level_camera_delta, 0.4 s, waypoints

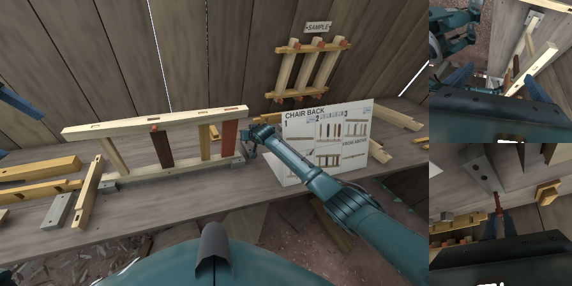R 159 491 586, -7 64 76, -100 1 -9, 15. L -373 189 237, 43 90 11, -24 0 97, 110. Base. Head 0 43. Camera 576, 0 68 73, 100 0 0

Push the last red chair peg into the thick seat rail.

R500480495501501500487 L500501500501500500500 B500500500 E503500
